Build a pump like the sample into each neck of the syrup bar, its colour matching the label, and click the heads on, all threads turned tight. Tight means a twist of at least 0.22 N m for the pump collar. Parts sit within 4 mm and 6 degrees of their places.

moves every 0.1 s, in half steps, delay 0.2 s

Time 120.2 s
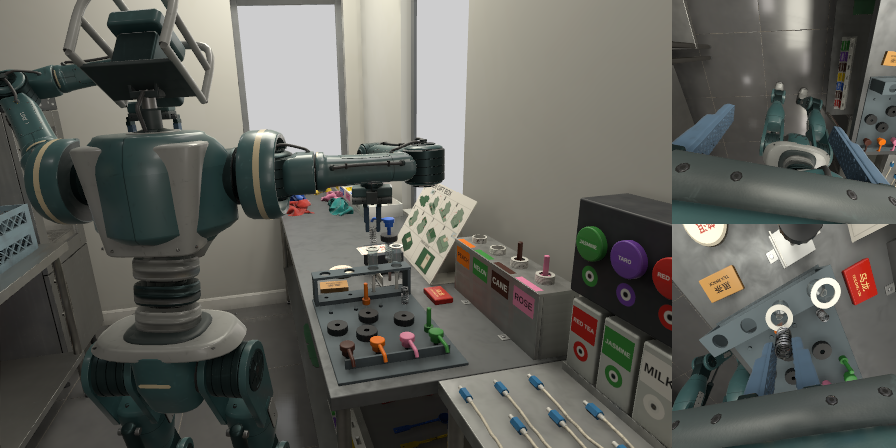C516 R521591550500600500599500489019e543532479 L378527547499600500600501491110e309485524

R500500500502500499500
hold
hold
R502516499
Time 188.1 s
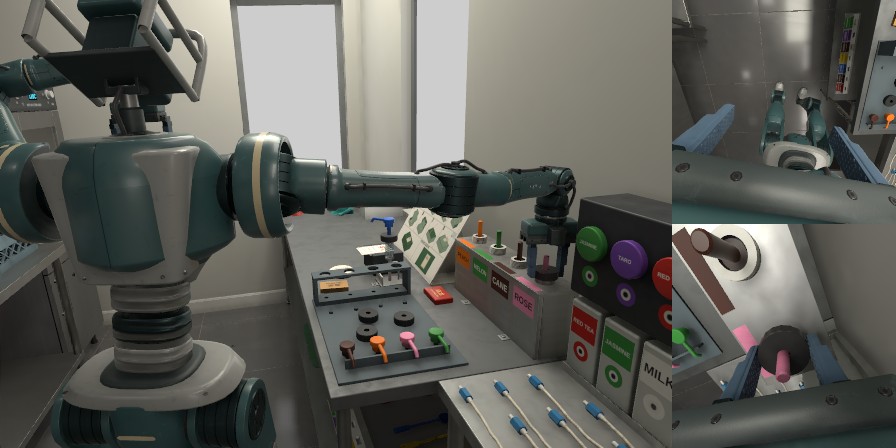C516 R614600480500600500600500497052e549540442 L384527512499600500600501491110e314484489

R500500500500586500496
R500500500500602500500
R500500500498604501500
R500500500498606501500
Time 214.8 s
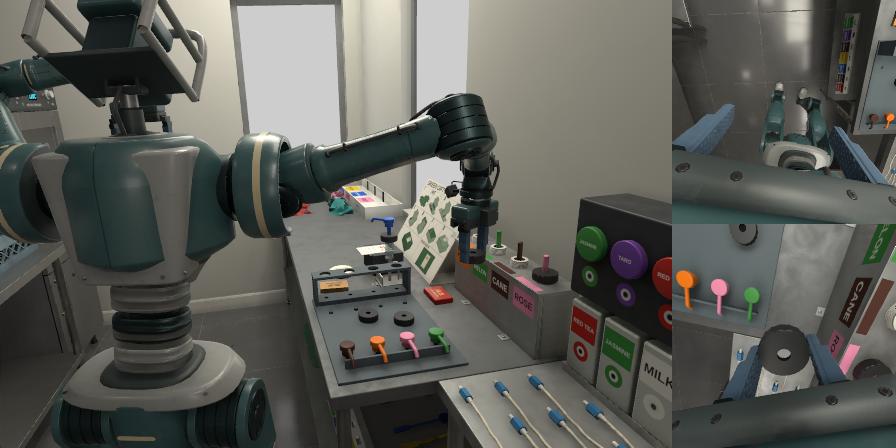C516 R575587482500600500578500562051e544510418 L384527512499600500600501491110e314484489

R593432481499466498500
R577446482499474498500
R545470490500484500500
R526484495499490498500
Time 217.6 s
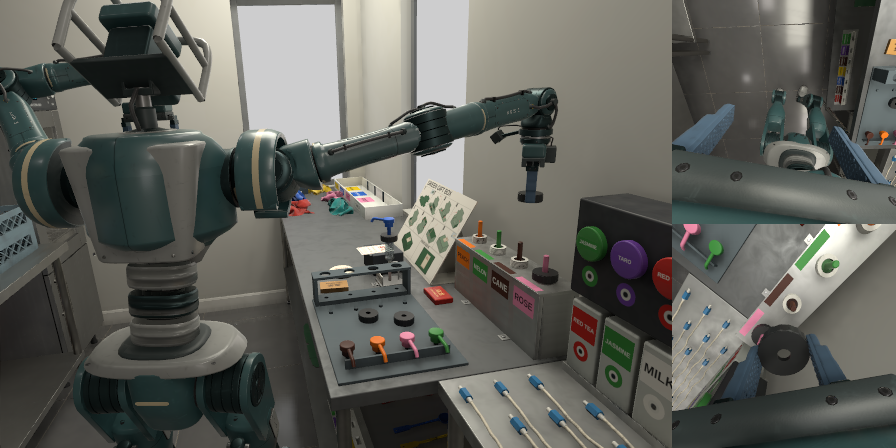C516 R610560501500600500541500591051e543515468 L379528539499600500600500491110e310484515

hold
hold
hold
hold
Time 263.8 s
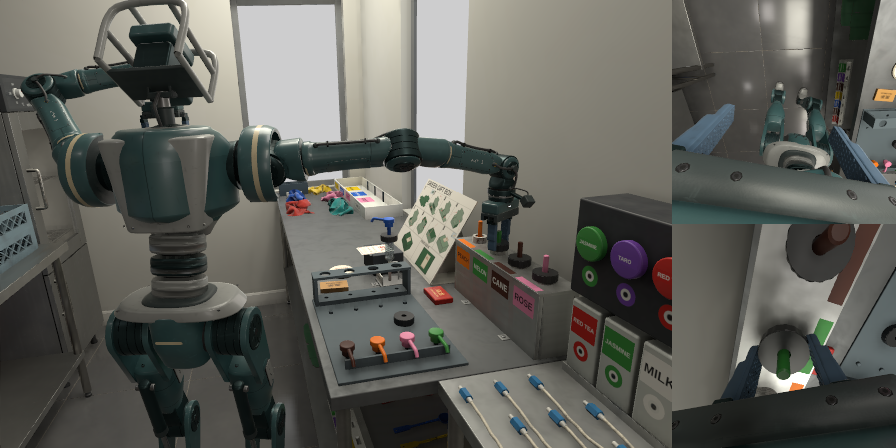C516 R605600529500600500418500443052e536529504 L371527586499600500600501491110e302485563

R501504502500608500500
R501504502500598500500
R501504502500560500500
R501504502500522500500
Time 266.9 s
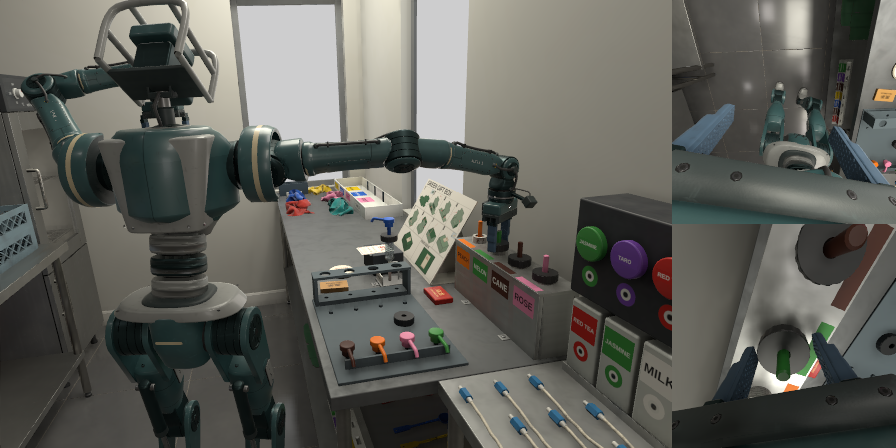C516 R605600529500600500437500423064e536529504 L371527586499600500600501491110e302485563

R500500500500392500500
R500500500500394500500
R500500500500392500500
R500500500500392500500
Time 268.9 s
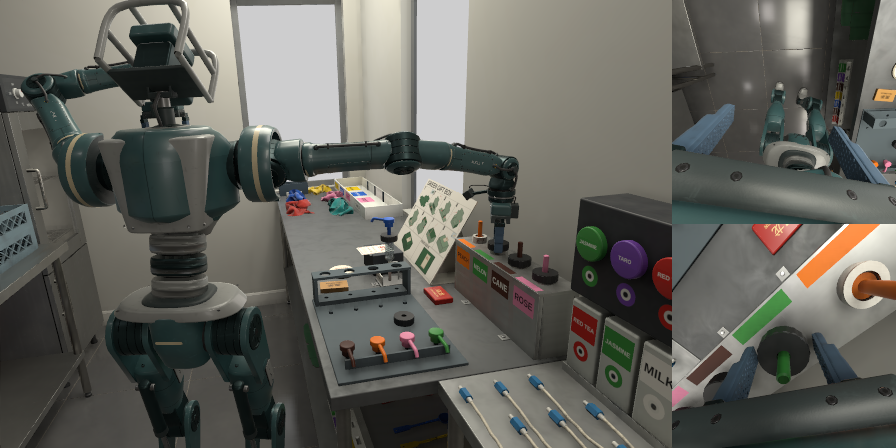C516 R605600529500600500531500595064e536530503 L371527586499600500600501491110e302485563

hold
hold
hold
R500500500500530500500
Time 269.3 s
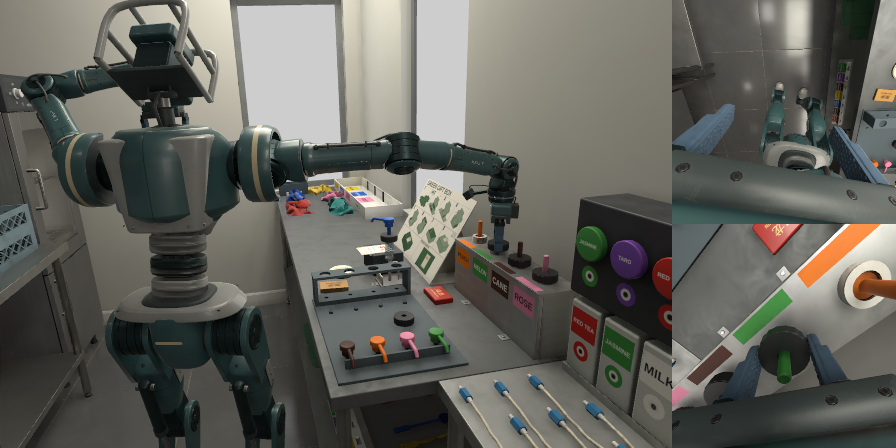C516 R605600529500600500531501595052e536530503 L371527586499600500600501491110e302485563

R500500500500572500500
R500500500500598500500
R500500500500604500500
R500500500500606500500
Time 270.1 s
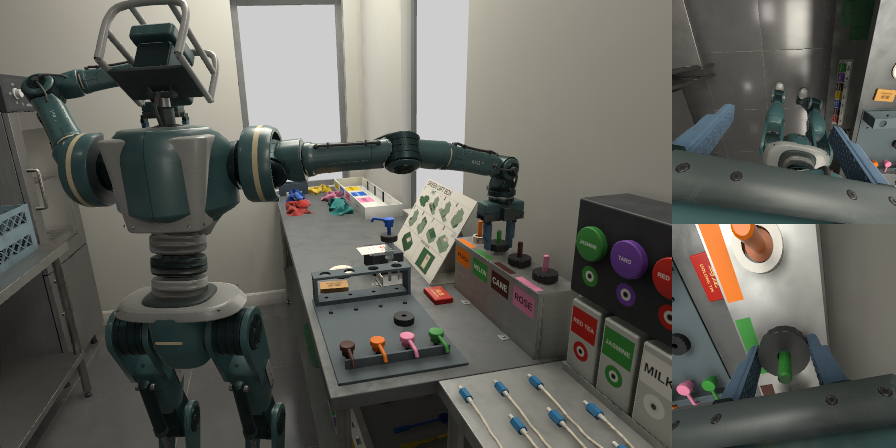C516 R605601529500600500600500509052e536529503 L371527586499600500600501491110e302485563

R497500499500606500500
R497500499498606501500
R497500499498608501500
R497500499498606501500
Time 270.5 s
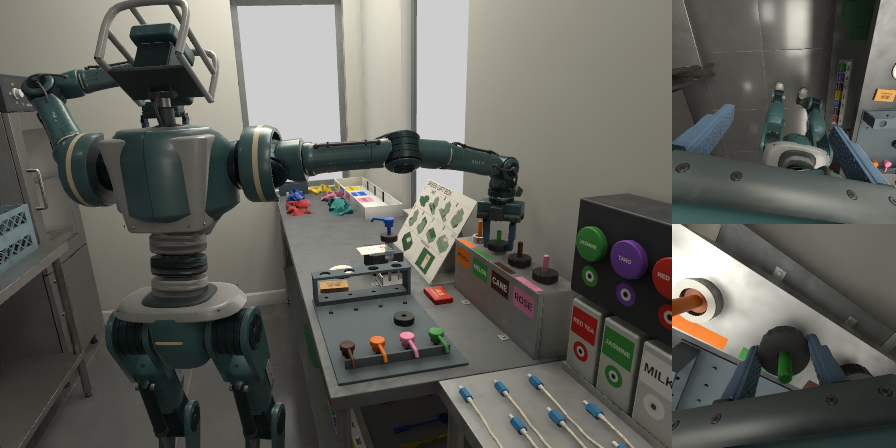C516 R605601529500600500575500434052e536529503 L371527586499600500600501491110e302485563

R497500499498606501500
R497500499498606501500
R498500501498606501500
R496500501499608503500
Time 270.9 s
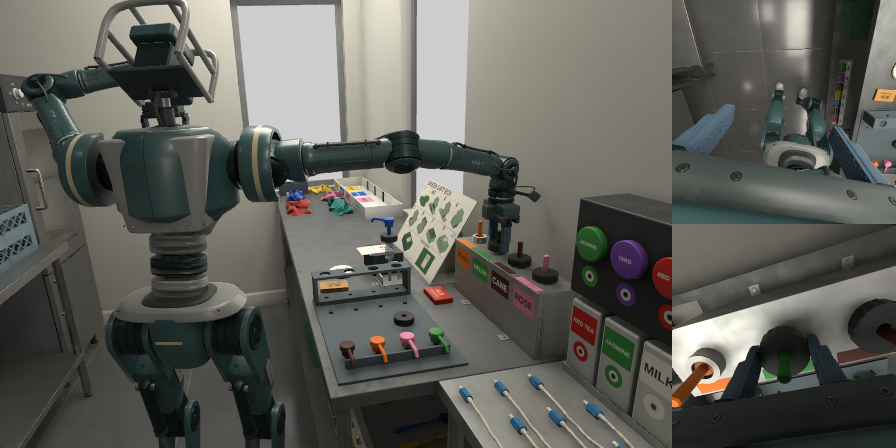C516 R605601529500600500504500400052e536529503 L371527586499600500600501491110e302485563

R496500501501606502500
R496500501498608501500
R498500501498608501500
R498500501501608502500
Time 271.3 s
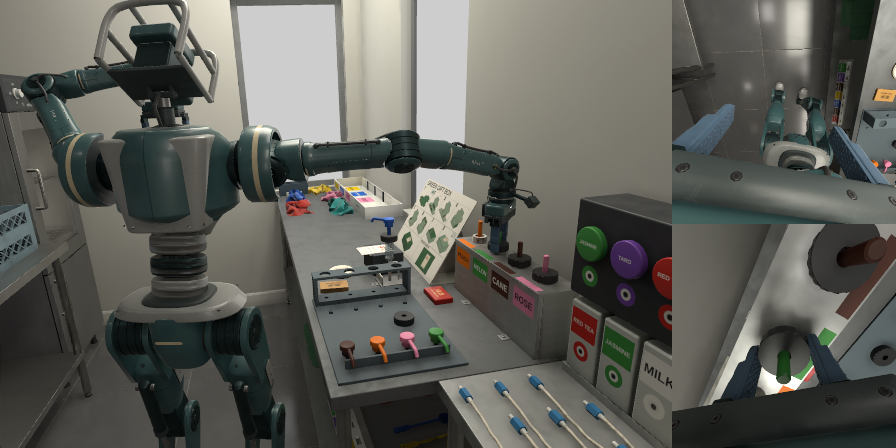C516 R605601529500600500431500428052e536529503 L371527586499600500600501491110e302485563

R499500503501608502500
R499500503501608502500
R499500503501606502500
R499500503501578502500
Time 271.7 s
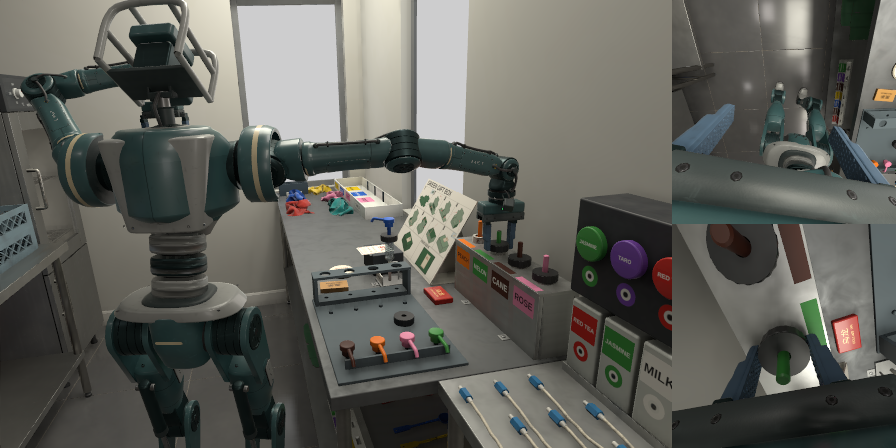C516 R605601529501600500400501501052e536529504 L371527586499600500600501491110e302485563

R499500503501534502500
hold
hold
R499500503501500502512
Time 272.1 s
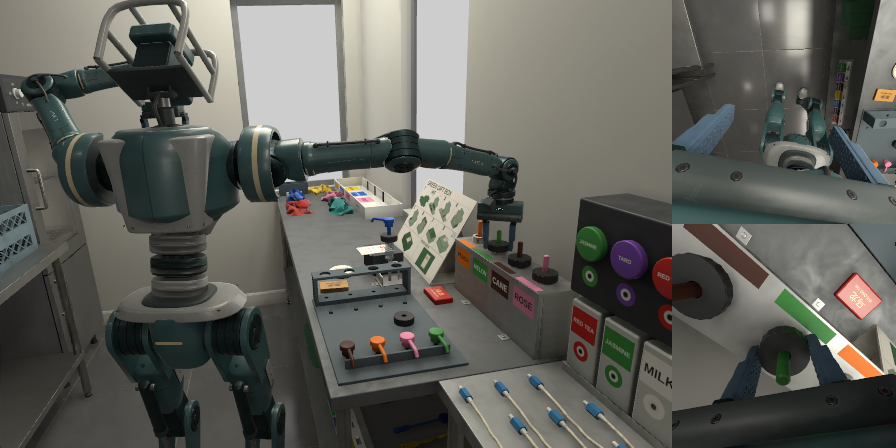C516 R605601529500600499411501545052e536529504 L371527586499600500600501491110e302485563

hold
hold
hold
R500500500500488500500
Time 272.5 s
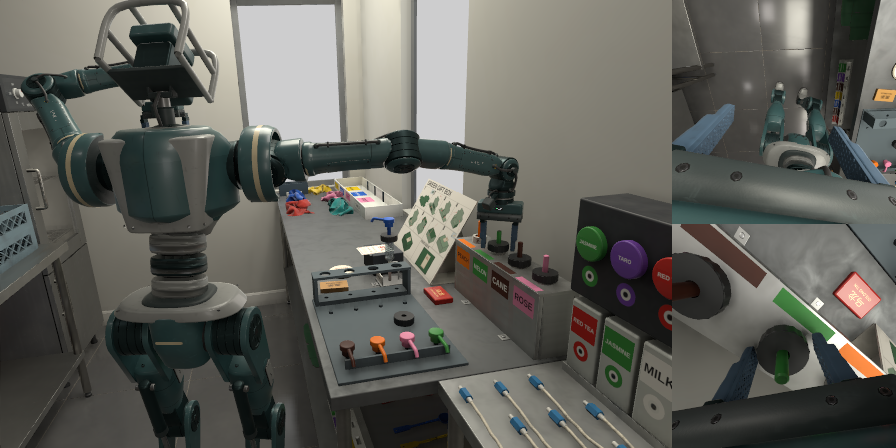C516 R605601529500600500411500546064e536529504 L371527586499600500600501491110e302485563

R500500500502450499500
R500500500502412499500
R500500500500396500500
R500500500500394500500
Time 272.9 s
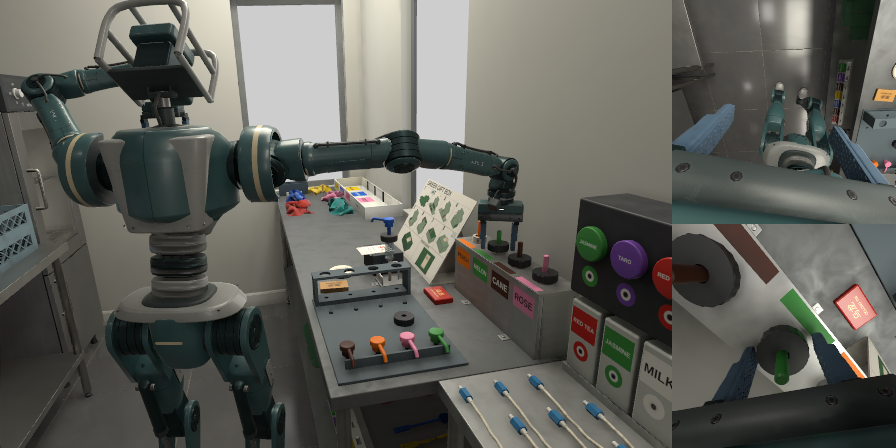C516 R605601529500600500402500521064e536529504 L371527586499600500600501491110e302485563

R500500500500392500500
R500500500500392500500
R499500498500392500500
R499500498502394499500
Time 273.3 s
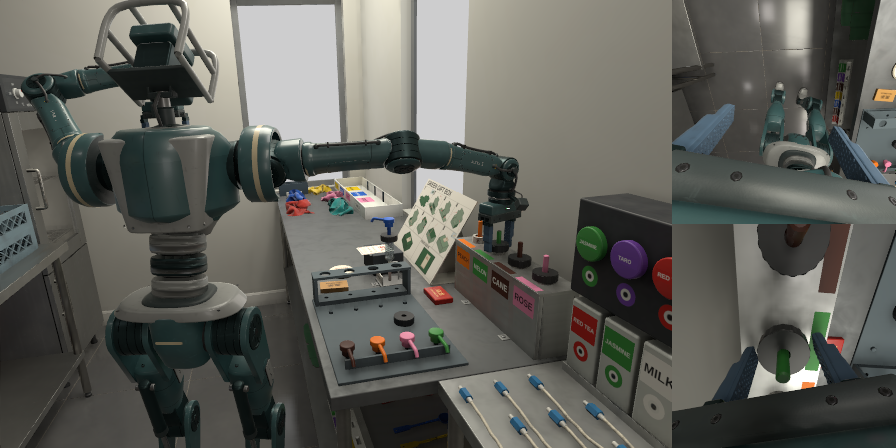C516 R605601529500600500417500444064e536529504 L371527586499600500600501491110e302485563

R500500500502394499500
R500500500500392500500
R500500500500394500500
R500500500500394500500
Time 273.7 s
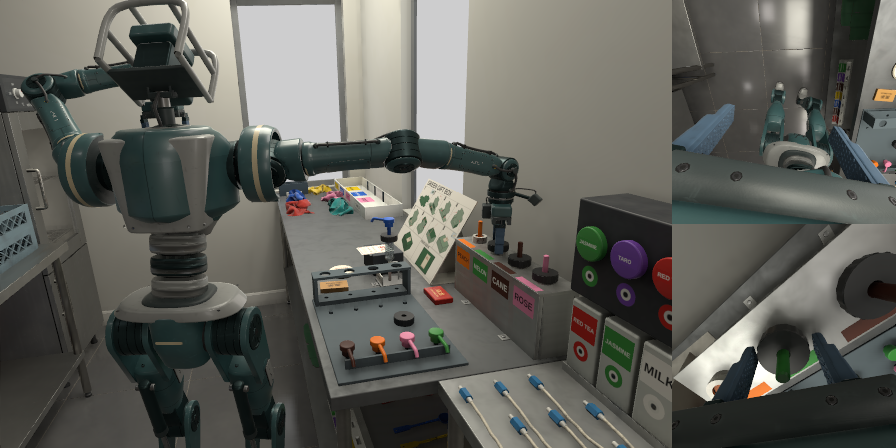C516 R605601529500600500484500401064e536529503 L371527586499600500600501491110e302485563

R500500500500394500500
R500500500500394500500
R500500500500394500500
R500500500500392500500
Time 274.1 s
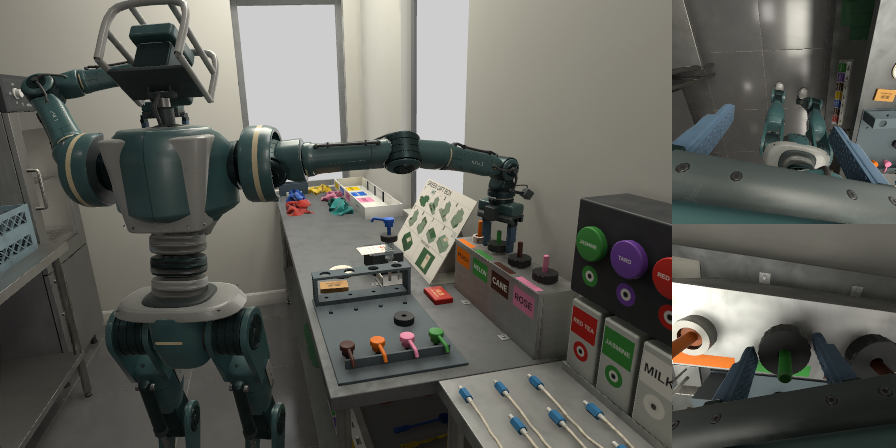C516 R605601529500600500560500420064e536529503 L371527586499600500600501491110e302485563

R500500500500394500500
R500500500500394500500
R500500500502392499500
R500500500502392499500
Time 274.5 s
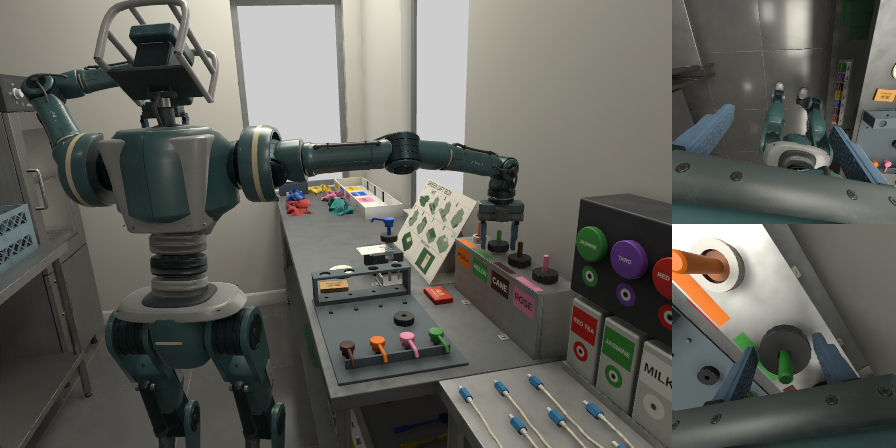C516 R605601529500600500599500488064e536530503 L371527586499600500600501491110e302485563

R500500500500394500500
R500500500500394500500
R501500502500394500500
R500500500500402500500
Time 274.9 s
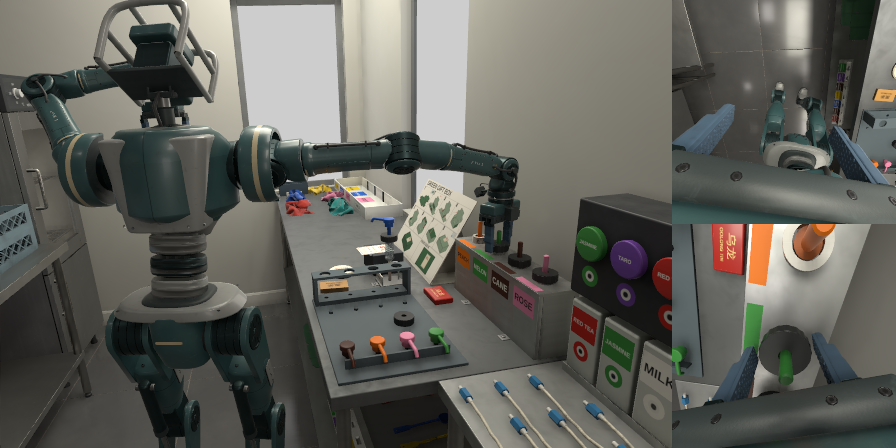C516 R605601529500600500577500564064e536530503 L371527586499600500600501491110e302485563

R500500500500442500500
hold
R500500500502498499500
R500500500
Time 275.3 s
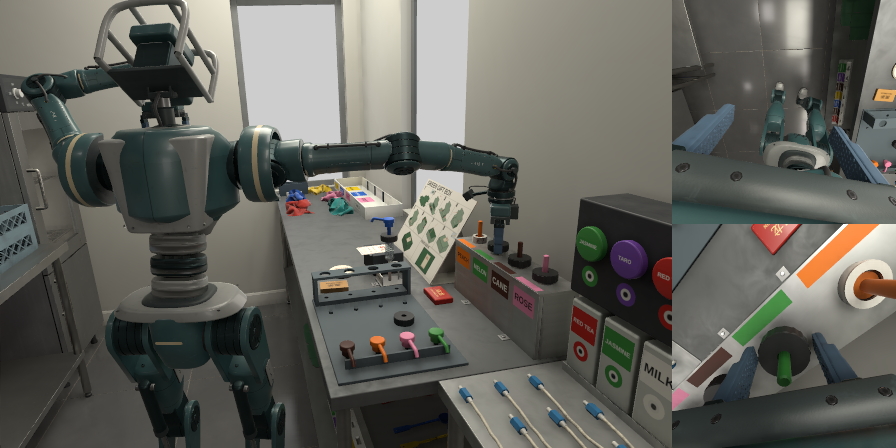C516 R605601529500600499531501595064e536530503 L371527586499600500600501491110e302485563

hold
R500500500500500500485
hold
hold
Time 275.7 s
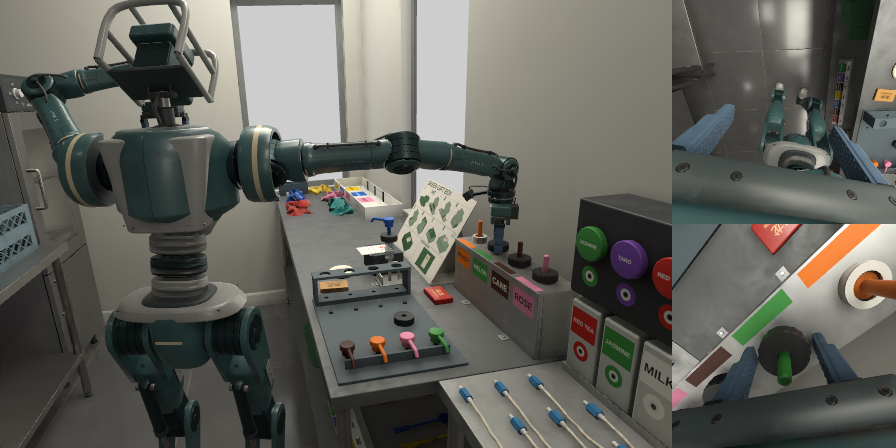C516 R605601529500600500531500595063e536529503 L371527586499600500600501491110e302485563

hold
R500500500500510500500
R500500500498550501496
R500500500498588501500
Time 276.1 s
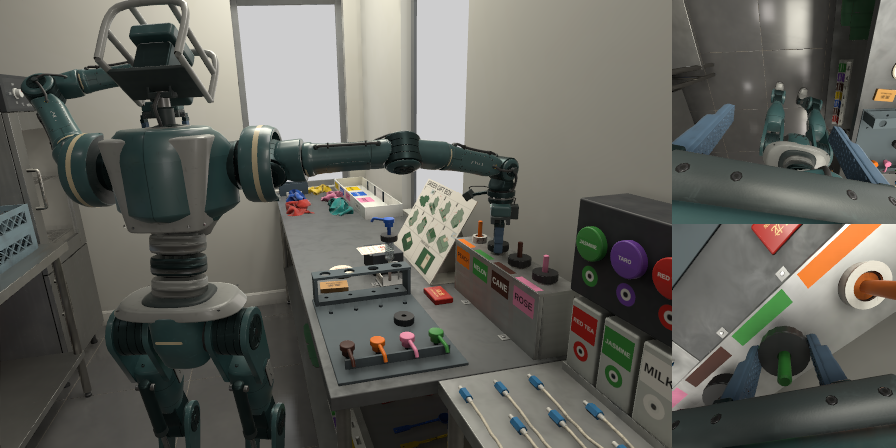C516 R605601529500600500532500595052e536529503 L371527586499600500600501491110e302485563

R500500500498604501500
R500500500498608501500
R499500498498606501500
R499500498498606501500
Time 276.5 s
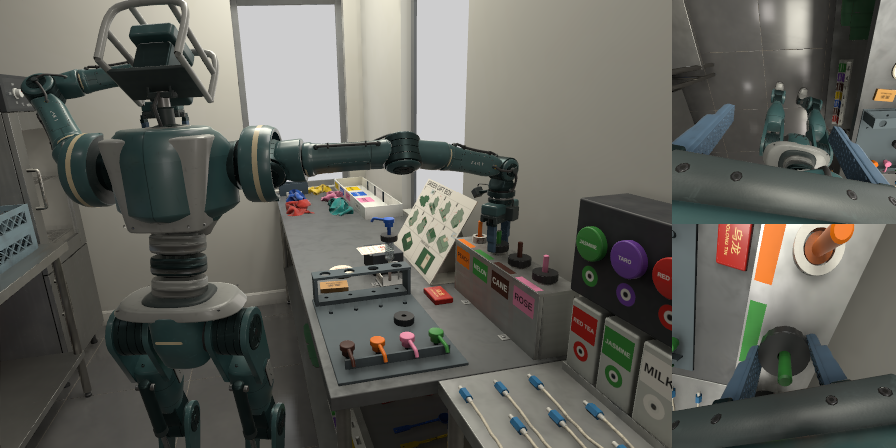C516 R605601529500600500583500556052e536530503 L371527586499600500600501491110e302485563

R499500498498608501500
R497500499499608503500
R497500499501608502500
R497500499501606502500
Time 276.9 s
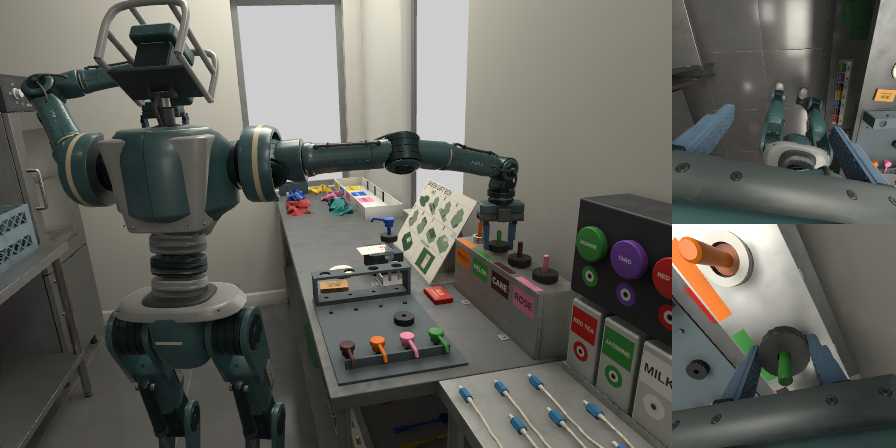C516 R605601529501600500598499479052e536529503 L371527586499600500600501491110e302485563

R497500499499608503500
R496500500501608502500
R496500500501606502500
R496500500501606502500
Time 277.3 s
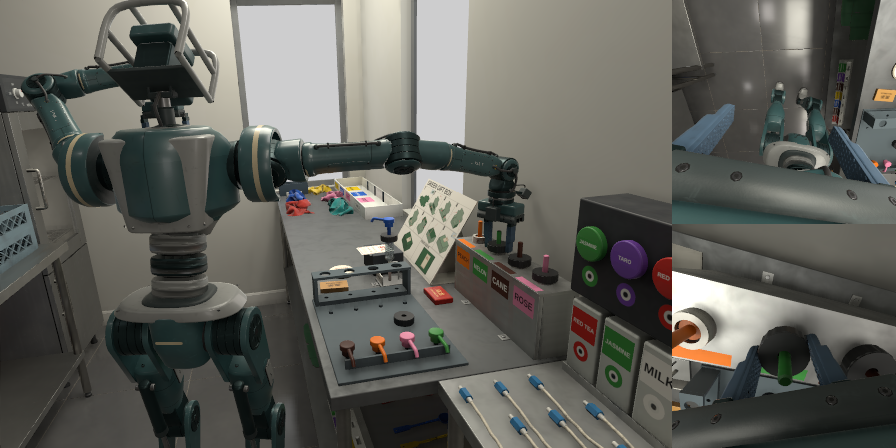C516 R605601529501600500552499414052e536530503 L371527586499600500600501491110e302485563

R496500500501608502500
R496500500501608502500
R496500501501606502500
R496500501501606502500
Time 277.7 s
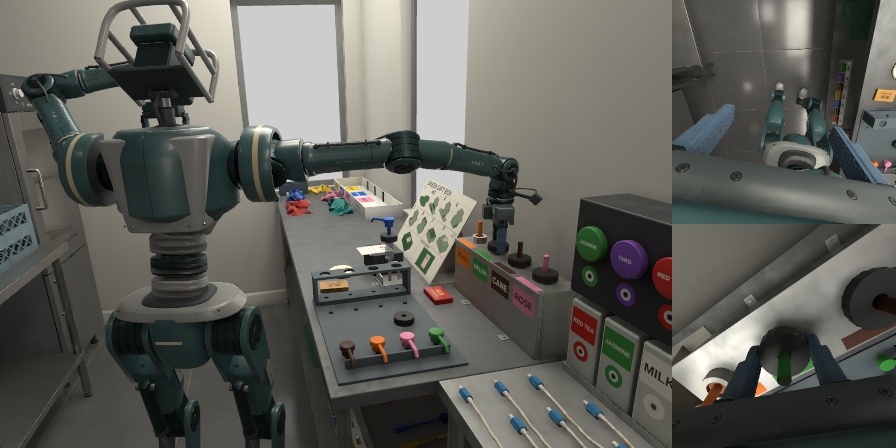C516 R605601529501600500474500403052e536529503 L372527586499600500600501491110e302485563

R496500501501608502500
R496500501501608502500
R496500501500606500500
R497500503500606500500
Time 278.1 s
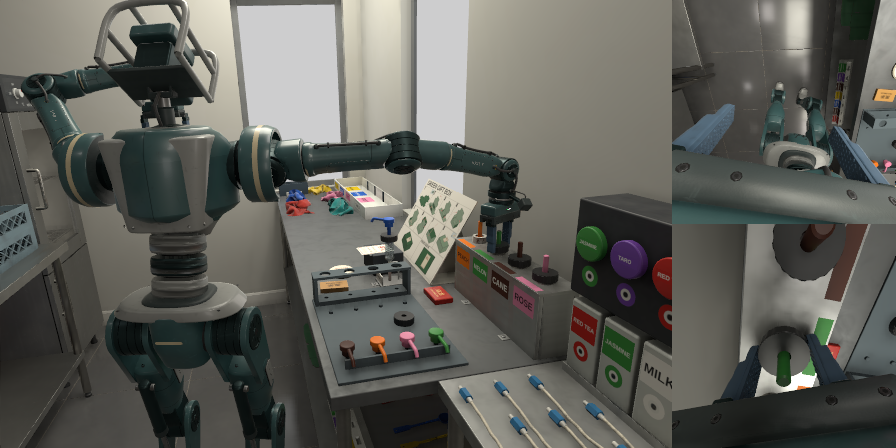C516 R605601529500600499412500452052e536530504 L371527586499600500600501491110e302485563

R497500503501606502500
R499500503502598499500
R499500503500558500500
hold
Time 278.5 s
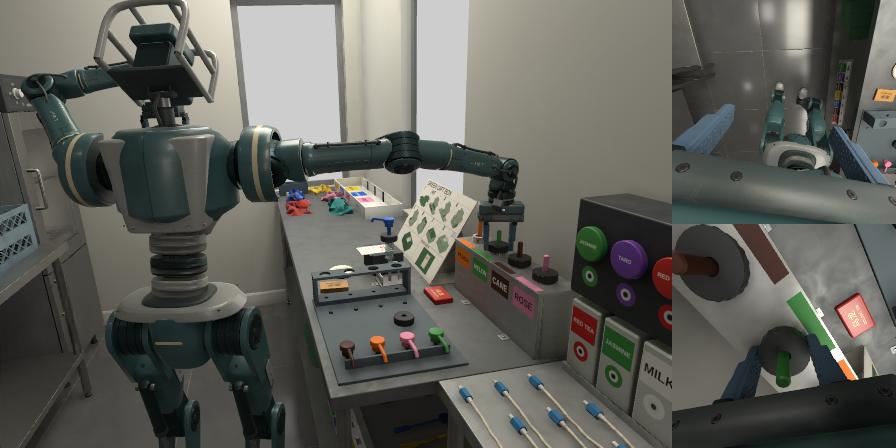C516 R605602529500600499405500530052e536529504 L371527586499600500600501491110e302485563

hold
R499500503502500499512
hold
hold
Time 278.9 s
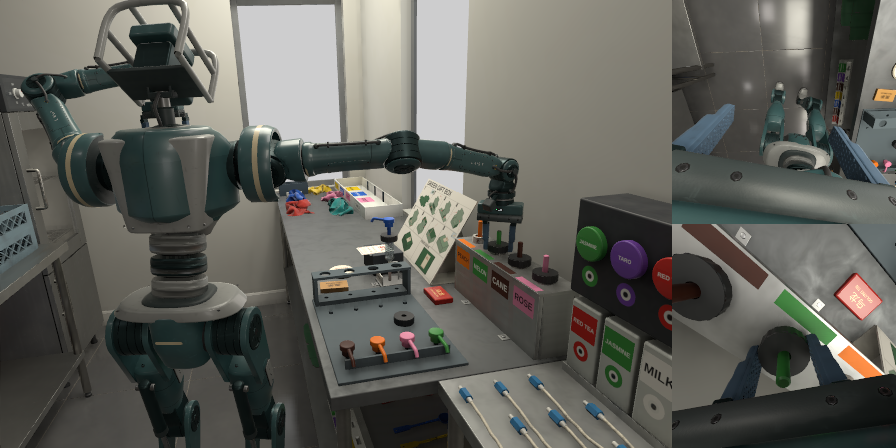C516 R605602529500600499411500545052e536529504 L371527586499600500600501491110e302485563

hold
hold
R502500499500472500500
R500500500500428500500
R500500500500400500500
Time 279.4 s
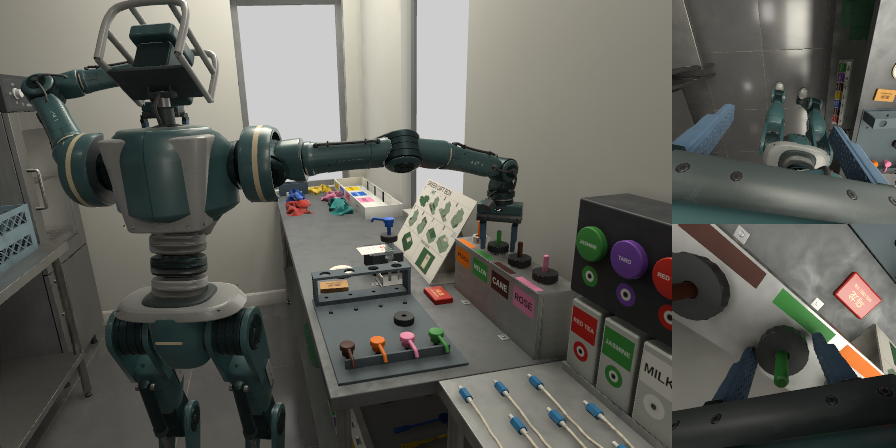C516 R605602529500600500411500545064e536529504 L371527586499600500600501491110e302485563

R500500500500394500500
R500500500500394500500
R500500500500392500500
R500500500500394500500
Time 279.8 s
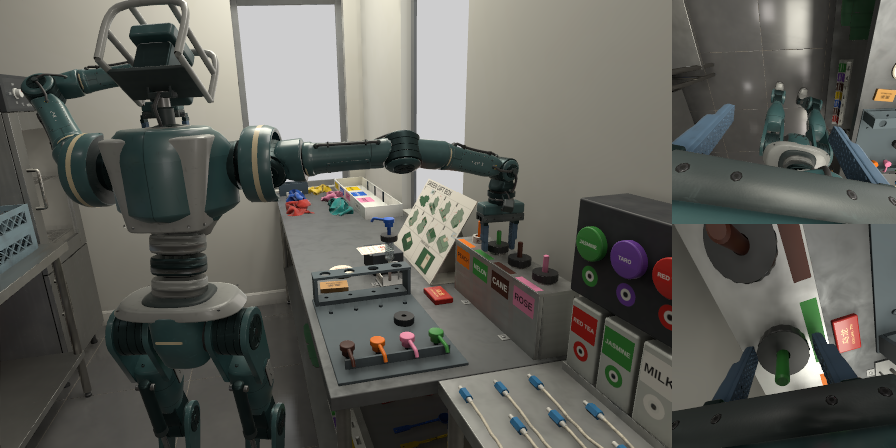C516 R605602529500600500402500481064e536529504 L371527586499600500600501491110e302485563

R500500500500394500500
R500500500500394500500
R500500500500392500500
R498500501500392500500
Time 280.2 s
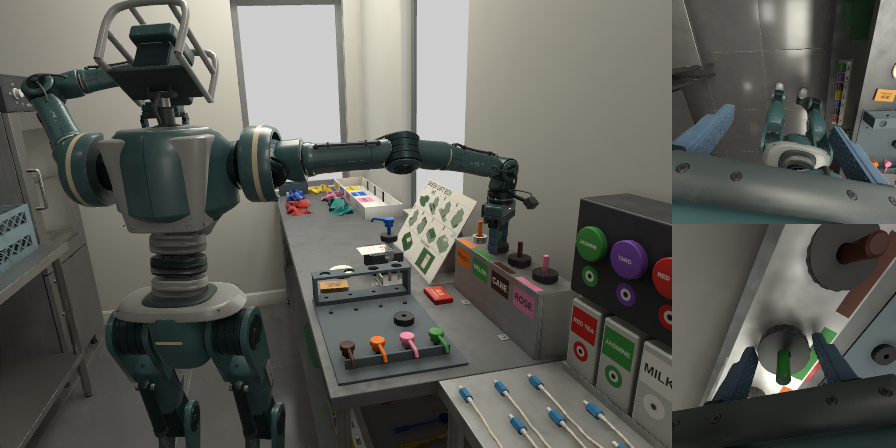C516 R605602529500600500445500416064e536530504 L371527586499600500600501491110e302485563

R498500501500394500500
R500500500500392500500
R502500499500392500500
R500500500500394500500
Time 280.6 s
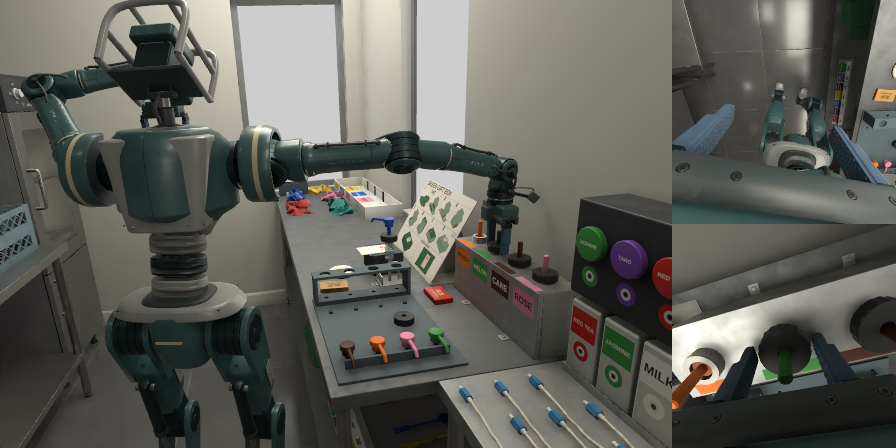C516 R605602529500600500523500403064e536529503 L371527586499600500600501491110e302485563

R500500500500394500500
R500500500500394500500
R499500498500394500500
R500500500500392500500
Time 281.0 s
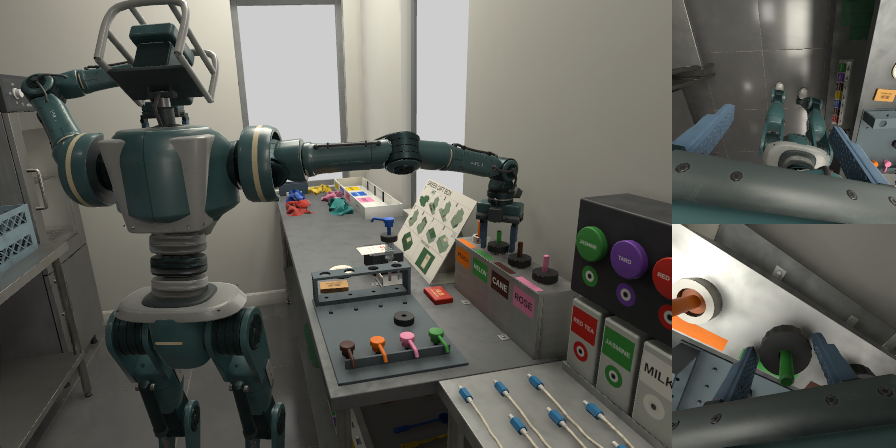C516 R605602529500600500587500450064e536530503 L371527586499600500600501491110e302485563

R500500500500394500500
R500500500500392500500
R500500500500392500500
R500500500500394500500
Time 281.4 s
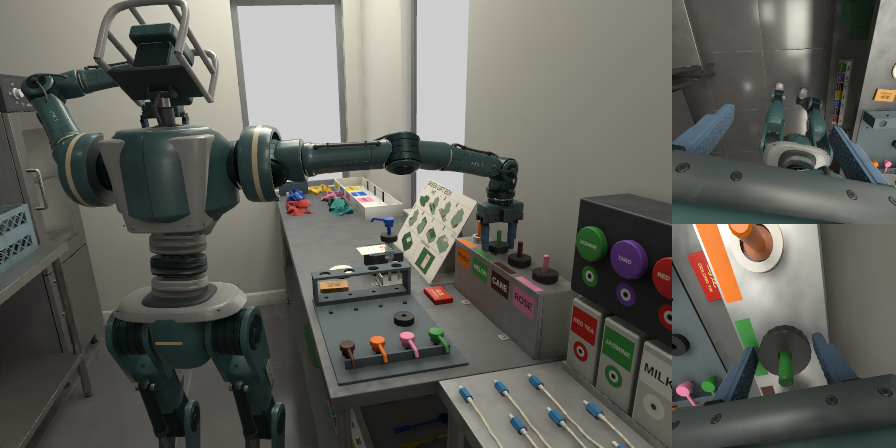C516 R605602529500600500596500528064e536530503 L371527586499600500600501491110e302485563

R500500500501394502500
R500500500500420500500
R501500502502464499500
R500500500500492500500
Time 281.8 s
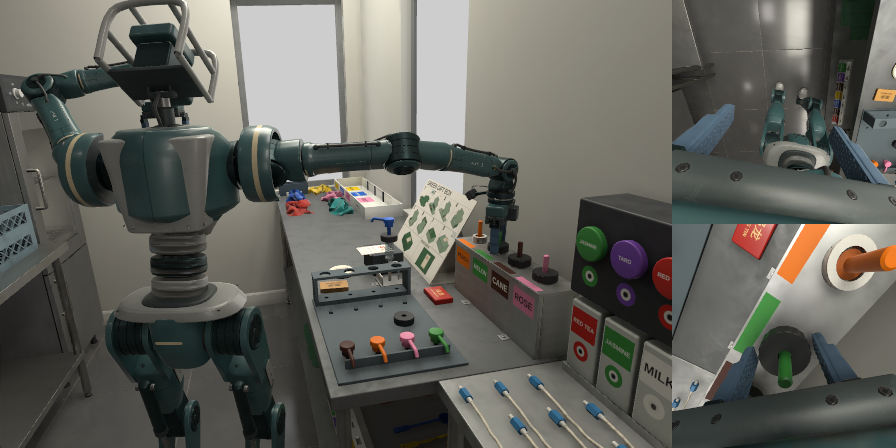C516 R605602529500600500546501589064e536530503 L371527586499600500600501491110e302485563

hold
R500500500500500500485
hold
hold
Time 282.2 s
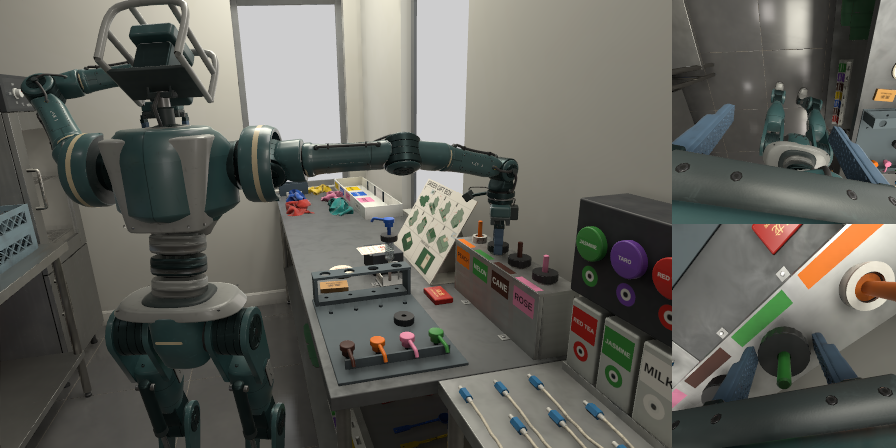C516 R605602529500600500531500595064e536530503 L371527586499600500600501491110e302485563

hold
hold
R500500500500528500497
R500500500500568500500
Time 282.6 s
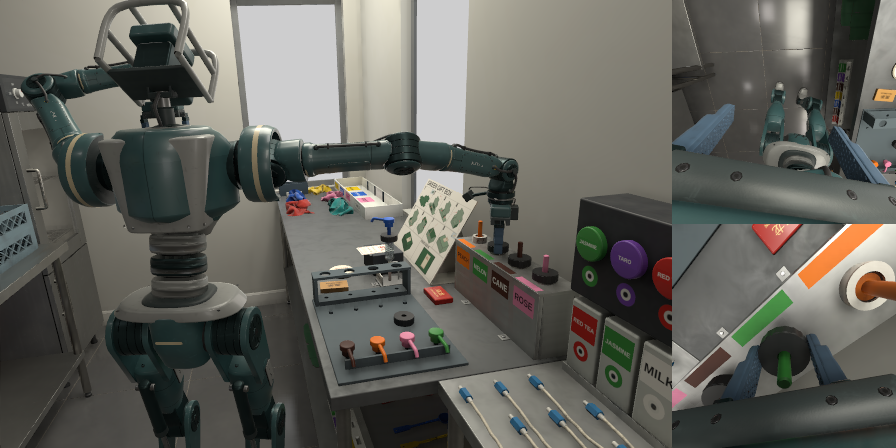C516 R605602529500600500531500595052e536530503 L371527586499600500600501491110e302485563

R500500500500594500500
R500500500500600500500
R500500500500600500500
R499500498500600500500
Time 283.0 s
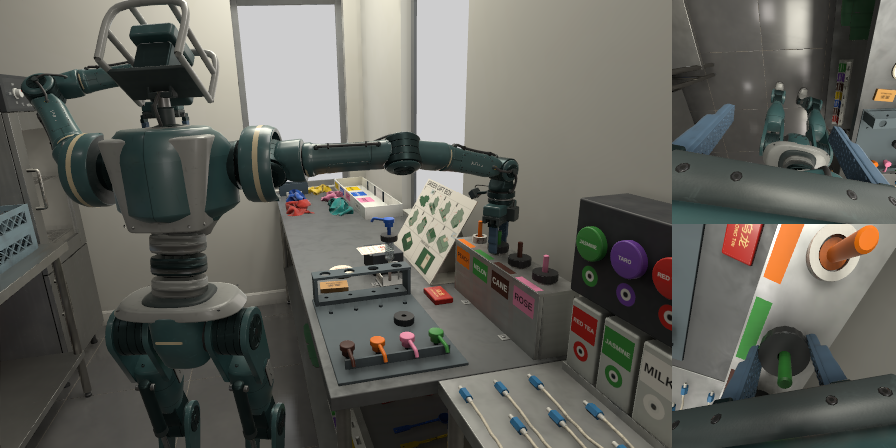C516 R605602529500600500575500567052e536530503 L371527586499600500600501491110e302485563

R499500498498600501500
R499500498498602501500
R497500499500602500500
R497500499500602500500
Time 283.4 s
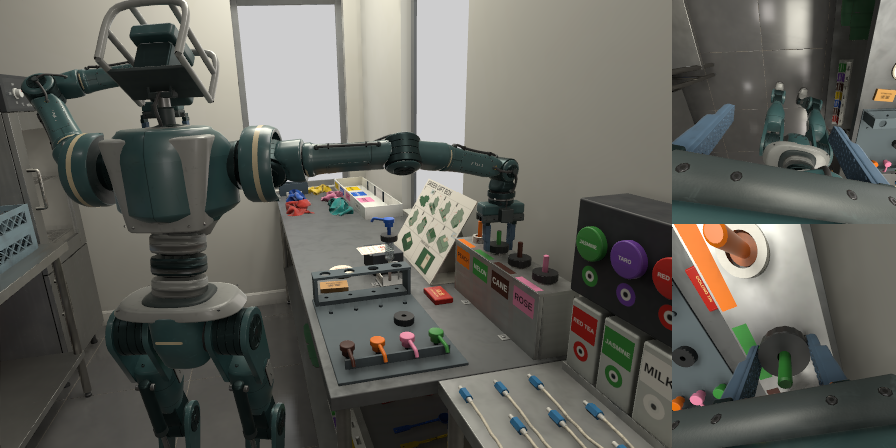C516 R605602529500600500600500497052e536530503 L371527586499600500600501491110e302485563

R497502499498600501500
R497502499499600503500
R497502499499602503500
R496502500498602501500
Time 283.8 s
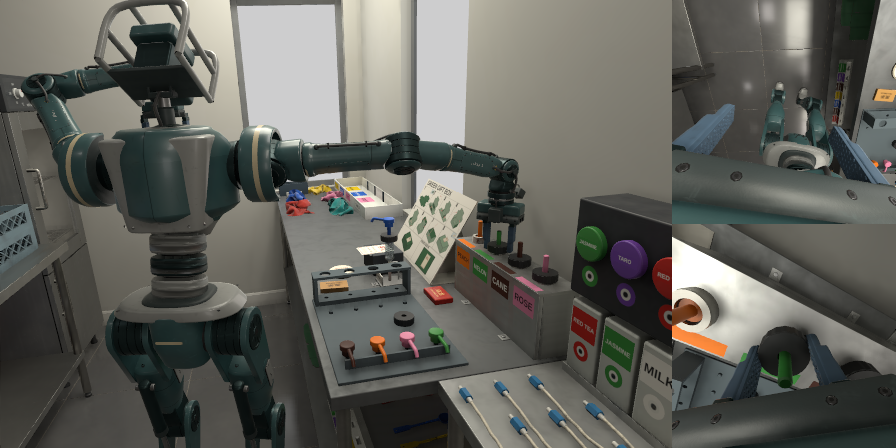C516 R605602529501600500570500429052e536530503 L371527586499600500600501491110e302485563

R496502500500600500500
R496502500501600502500
R496502500501602502500
R496502501501600502500
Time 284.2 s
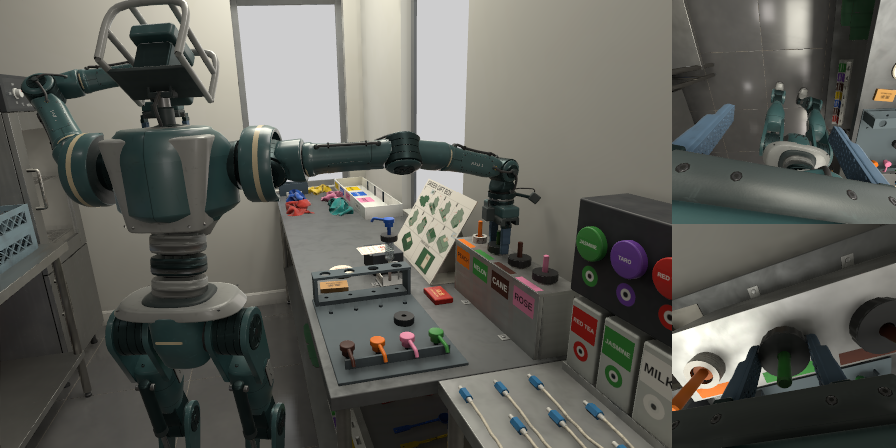C516 R605602529501600500501500400052e536530503 L371527586499600500600501491110e302485563

R496502501501600502500
R496502501501600502500
R496502501501600502500
R496502501501600502500
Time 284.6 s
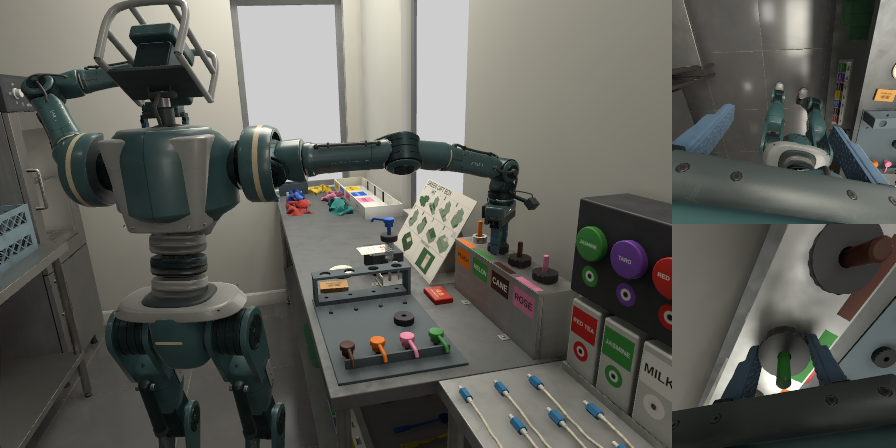C516 R605602529501600500431500427052e536530504 L371527586499600500600501491110e302485563

R497502503501588502500
R497502503501570502500
R497500503501552502500
R499500503501538502500
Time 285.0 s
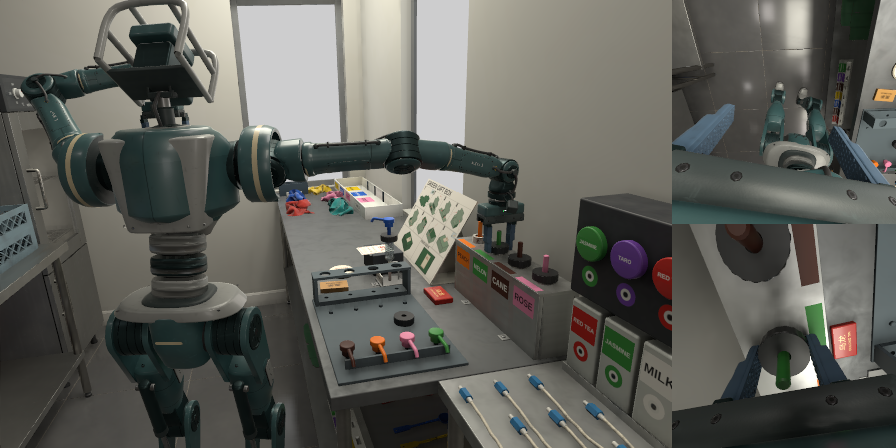C516 R605602529501600500401501488052e536529504 L371527586499600500600501491110e302485563

R498500501500524500500
R497502499498512501500
hold
hold
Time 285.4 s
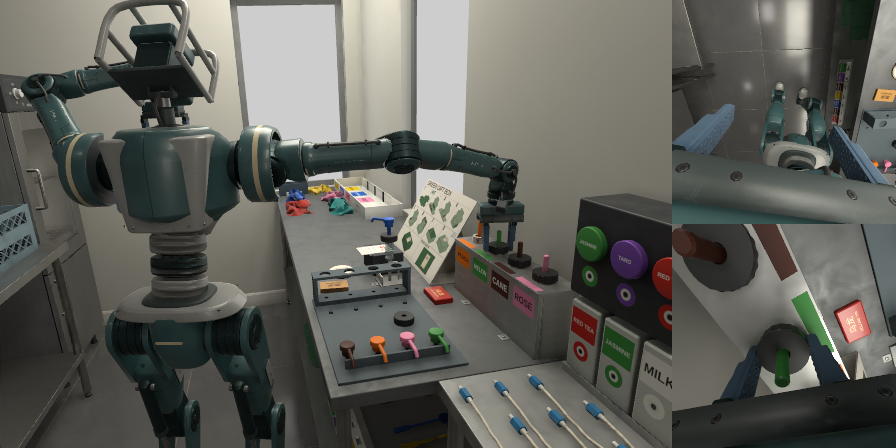C516 R605602529500600500401500510052e536529504 L371527586499600500600501491110e302485563

R500500500500500500500
hold
hold
hold
hold
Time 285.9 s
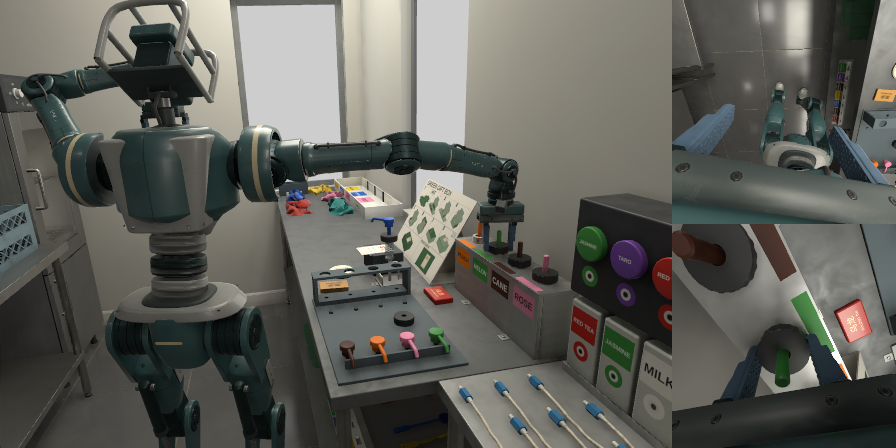C516 R605602529500600500401500511052e536530504 L371527586499600500600501491110e302485563

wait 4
R500500500500500500512
hold
hold
hold
R500492500
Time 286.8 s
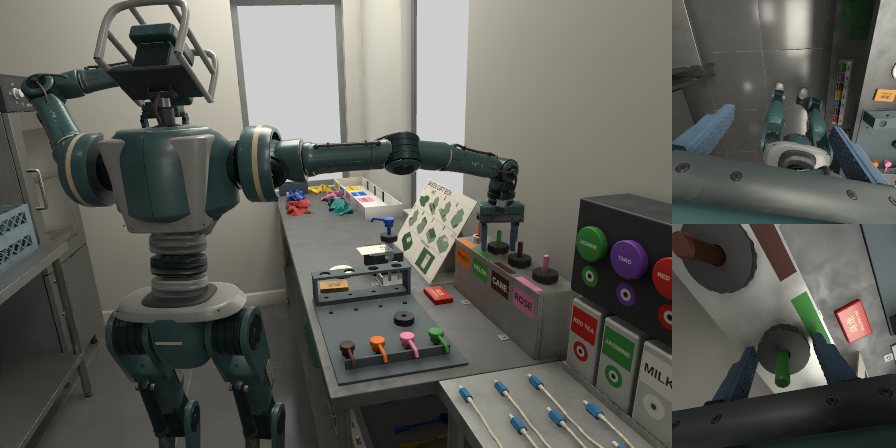C516 R605602529500600500401500511064e536530504 L371527586499600500600501491110e302485563

R497472499
R492448496500498500500
R481428494500486500500
R472424493500476500500
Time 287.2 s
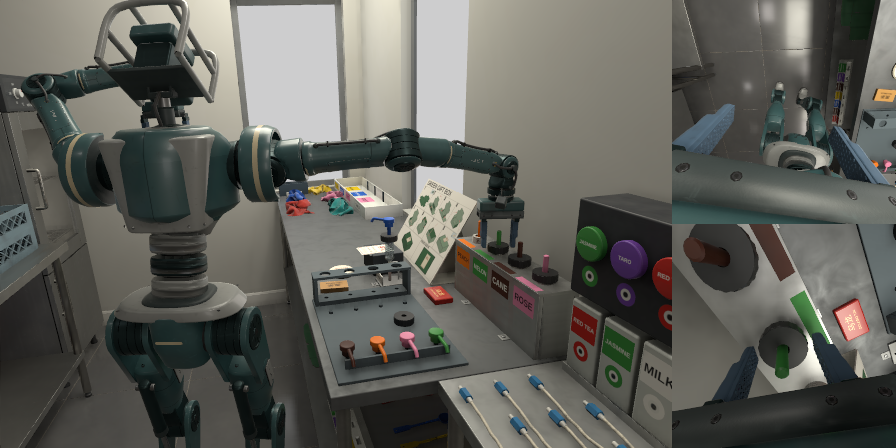C516 R605598529500600500401500511064e536528503 L371527586499600500600501491110e302485563

R469444492501474502500
R467468491501470502500
R453486489500460500500
R443500485500452500500
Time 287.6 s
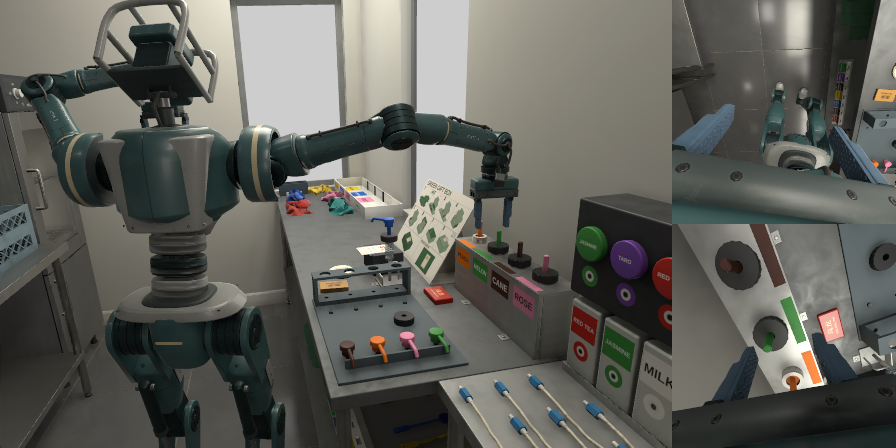C516 R598584527500600500400500494064e533515496 L371527586499600500600501491110e302485563

R442518483500454500500
R443536485500454500500
R432558483501442502500
R418570481501432502500
